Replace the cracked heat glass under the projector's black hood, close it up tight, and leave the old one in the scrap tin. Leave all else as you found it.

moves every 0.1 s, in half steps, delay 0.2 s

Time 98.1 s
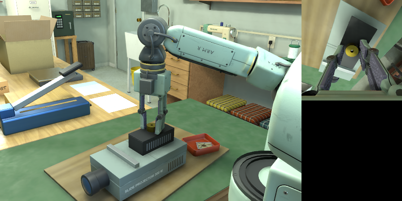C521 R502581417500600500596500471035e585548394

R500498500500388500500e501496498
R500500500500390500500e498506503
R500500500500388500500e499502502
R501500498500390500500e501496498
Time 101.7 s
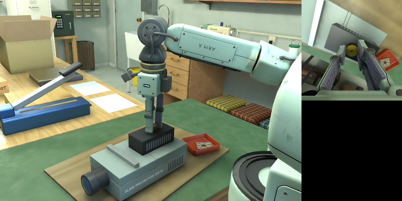C521 R502581417500600500546500589025e586543391

R500500500500614500500e499502502
R502500501500614500500e500498500
R502500501500614500500e500500500
R502500501500614500500e499502502
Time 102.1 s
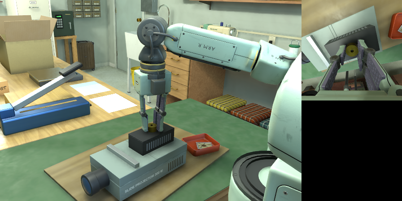C521 R502581417500600500597500526025e586543391

R502500501500614500500e498498499
R502500501500616500500e500500500
R502500501500614500500e501498498
R502500501500612500500e501498498
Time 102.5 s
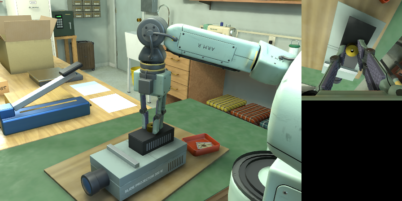C521 R502581417500600500584500446025e586543391

R500500500500606500500e500500500
R500500500500568500500
R500500500500528500500
hold
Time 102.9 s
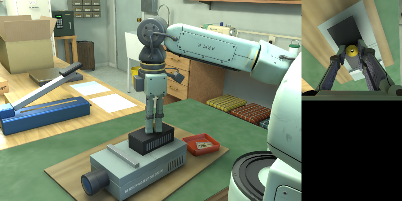C521 R502581417500600500519500402025e586542391

hold
R500500500500492500510
R500500500500478500500e499516509
R500500500500442500500
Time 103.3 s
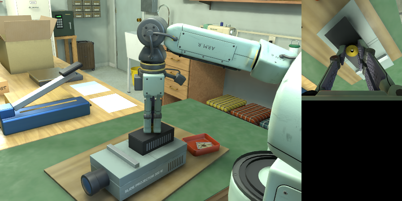C521 R502581417500600500506500400025e586542391

R500500500500408500500
R500500500500390500500e496516509
R500502500500390500500e501506503
R501500498500388500500e500500500
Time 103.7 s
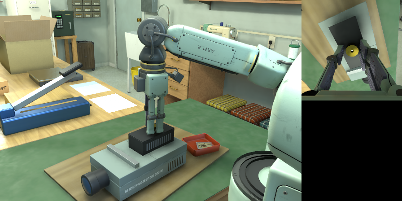C521 R502581417500600500545500410035e585547394

R498500499500390500500e501496498
R500500500500390500500e500500500
R500500500500390500500e500502500
R500500500500390500500e498506503
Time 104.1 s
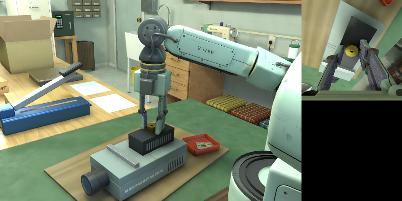C521 R502581417500600500596500471035e585547394

R500500500500390500500e501496498
R500500500500386500500e501498498
R501500498500386500500e502496497
R500500500500388500500e501506503
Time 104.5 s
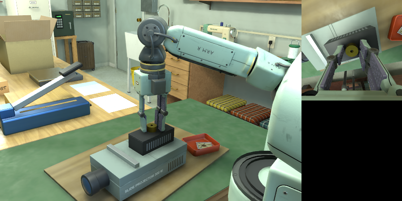C521 R502581417500600500588500548035e585548394

R500500500500390500500e502502501
R500500500500390500500e501496498
R501500498500388500500e501500498
R500500500500388500500e502496497
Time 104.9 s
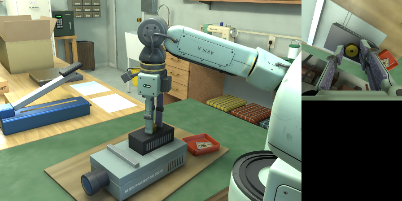C521 R502581417500600500525500597035e585548394

R500500500500386500500e499504502
R502498501500388500500e500498500
R500500500500390500500e499502502
R500500500500390500500e500500500
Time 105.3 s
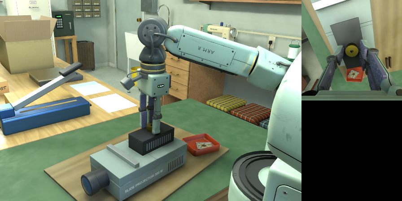C521 R502581417500600500454500589035e585548394

R500502500500390500500e498506503
R502500501500388500500e500500500
R500500500500394500484e498496499
R500500500500430500500
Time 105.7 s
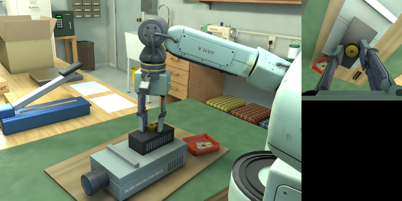C521 R502581417500600500402500518035e585548394

R500500500500474500500
R500500500500538500500
R500500500500586500500e505458477
R500500500500610500500e502466482
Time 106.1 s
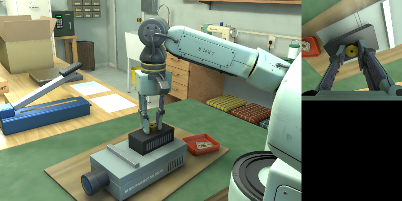C521 R502581417500600500405500468026e585549394

R500500500498614499500e501482491
R500500500498614499490e500500500
R500500500500616500500e498498499
R500500500500612500500e500500500
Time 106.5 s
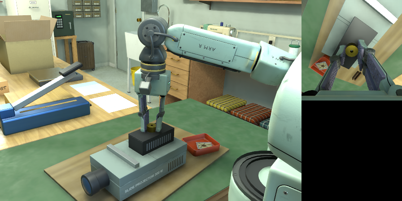C521 R502581417500600500407500537025e586543391

R500500500498614499500e499502502
R500500500498614499500e497498501
R500500500498616499500e499502502
R500500500498612499500e500498500
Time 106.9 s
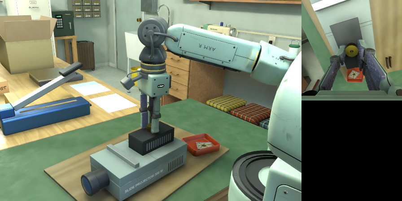C521 R502581417500600500465500594025e586543391

R500500500498614499500e499500502
R500500500500616500500e498504503
R500500500500614500500e500500500
R500500500500614500500e499502502
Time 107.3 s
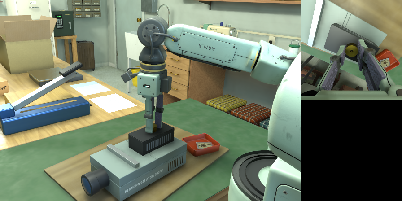C521 R502581417500600500546500589025e586543391

R500500500500614500500e500500500
R500500500500612500500e500500500
R500500500500614500500e499502502
R500500500500614500500e498498499
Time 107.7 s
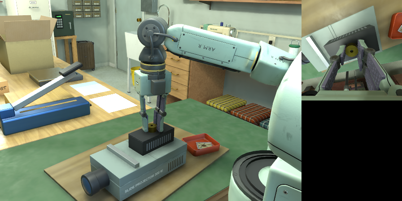C521 R502581417500600500597500525025e586543391

R500500500500616500500e499504502
R500500500500616500500e500500500
R500500500500614500500e500498500
R500500500500614500500e499494497
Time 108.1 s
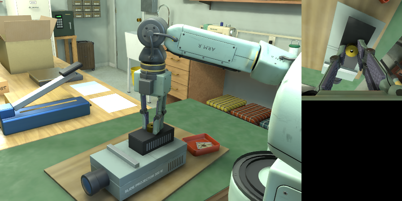C521 R502581417500600500589500455025e586543391

R500500500500606500500e499496497
R500500500500568500500
R500500500500526500500e499502502
hold
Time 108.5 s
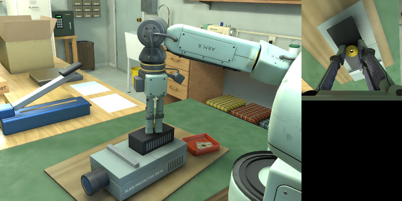C521 R502582417500600500518500402025e586542391

hold
R500500500500492500510
R500500500500478500500
R500500500500444500500
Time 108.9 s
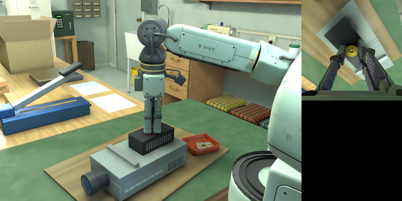C521 R502582417500600500507500400025e586543391

R499500502500410500500
R497500501500394500500e496516509
R500502500500388500500e499508504
R501500498500388500500e500500500
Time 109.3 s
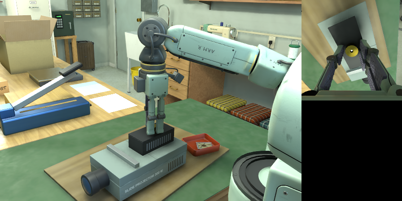C521 R502581417500600500543500410035e585547393

R500500500500390500500e501496498
R500500500500388500500e500500500
R500500500500388500500e500500500
R500500500500386500500e498506503
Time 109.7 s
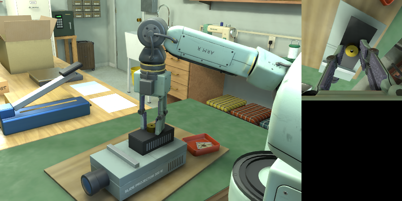C521 R502582417500600500595500470035e585547394

R500500500500388500500e501496498
R500500500500388500500e501506503
R501500498500390500500e501500498
R500500500500386500500e500502500
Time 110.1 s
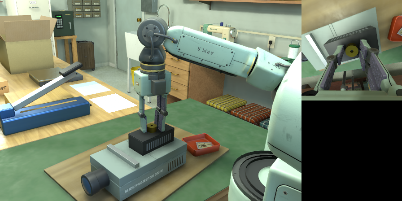C521 R502582417500600500592500540035e585548394

R500500500500390500500e501496498
R500500500500388500500e502494497
R501500498500388500500e500500500
R500500500500388500500e500502500
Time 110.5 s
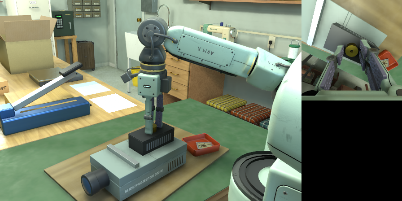C521 R502582417500600500524500597035e585548394

R500500500500390500500e498506503
R500500500500390500500e501496498
R500500500500386500500e500498500
R502500501500388500500e499496497
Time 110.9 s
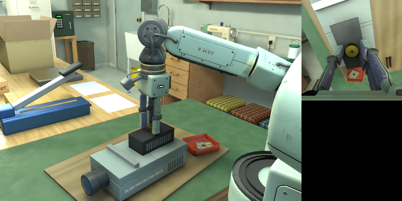C521 R502582417500600500447500585035e585548394

R500500500500386500500e499504502
R500500500500390500500e499502502
R500500500500398500480e499500502
R500500500500428500500
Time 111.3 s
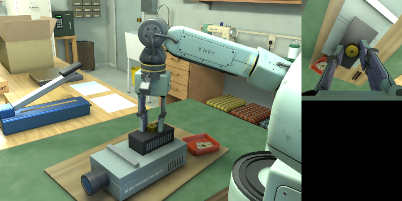C521 R502582417500600500404500527035e585548394

R500500500500476500500
R500500500500536500500e503478488
R500500500500586500500
R500500500500610500500e502468482
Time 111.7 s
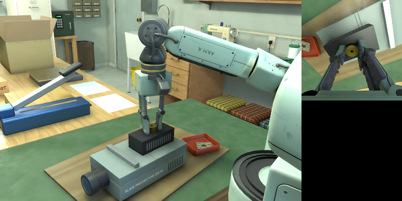C521 R502582417500600500405500468026e585549394

R500500500498614499500e501484491
R500500500500614500500e497500501
R500500500500614500500e500500500
R500500500500616500500e499500502
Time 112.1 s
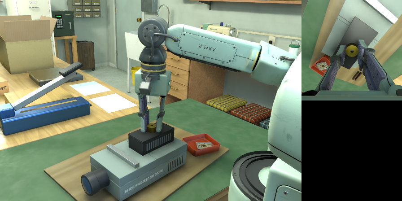C521 R502582417500600500407500538025e586543391

R500500500500616500500e499502502
R500500500500612500500e498498499
R500502500500616500500e499502502
R500502500500614500500e497498501
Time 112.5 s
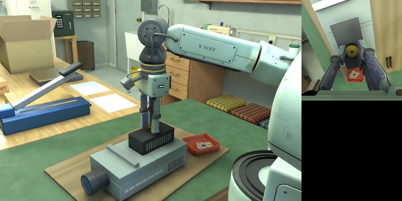C521 R502582417500600500465500594025e586543391

R500502500500614500500e500500500
R500502500500614500500e499502502
R500502500500614500500e498498499
R500502500500616500500e498504503
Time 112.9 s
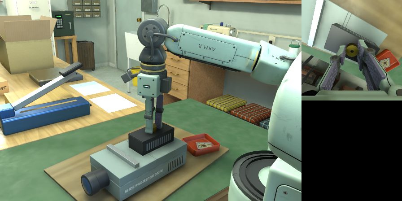C521 R502582417500600500546500589025e586543391

R500502500500616500500e500500500
R500502500500612500500e500500500
R500502500500610500500e499504502
R500502500500594500500e499508504
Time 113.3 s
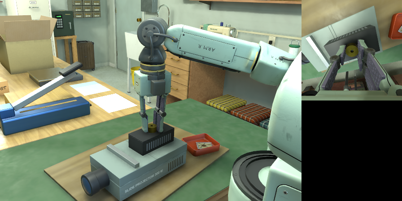C521 R502582417500600500597500526025e586543391

R500502500500578500500
R500502500500558500500e501498498
R500502500500542500500
R499500497499524502500
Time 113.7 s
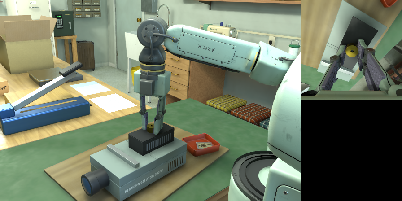C521 R502582417500600500591500459025e586543391

R499500497499510502500
hold
hold
R500500500500500500500
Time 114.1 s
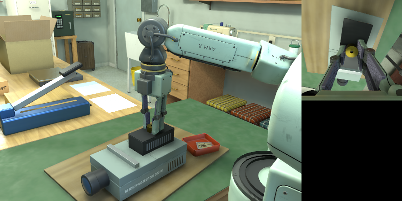C521 R502582417500600501581500442025e586542391

hold
hold
hold
R498500499500500500523
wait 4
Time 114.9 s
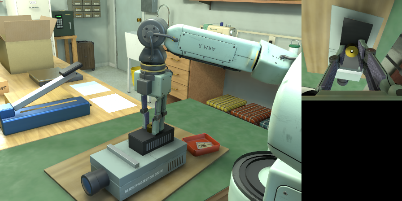C521 R502582417500600501581500442031e586542391

hold
R500494500
R498478499e493498503
R502460494e492500504
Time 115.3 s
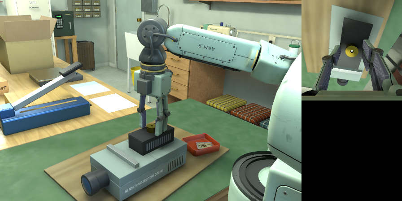C521 R502582417500600501581500442048e586542391

R510446488e498502503
R524444478e510498492
R540456464498502499500e528496480
R549470458e537508481
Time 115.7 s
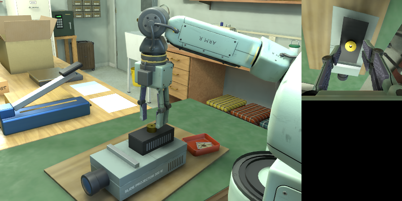C521 R503574416500600501581500442048e585542391

R543484464e535506480
R528494475e527496477
R512498489e513492484
Re503496495
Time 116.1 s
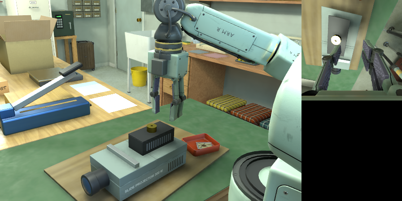C521 R511567408500600500581500441048e591542387

hold
hold
hold
hold
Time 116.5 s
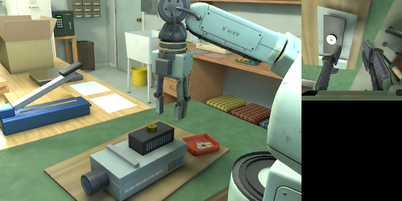C521 R513567407500600500581500441048e593541385

hold
hold
hold
hold
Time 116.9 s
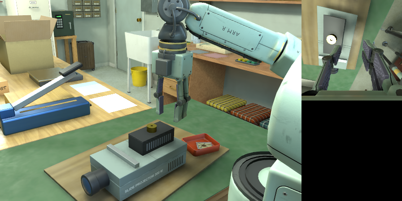C521 R513567407500600500581500441048e593541385

hold
hold
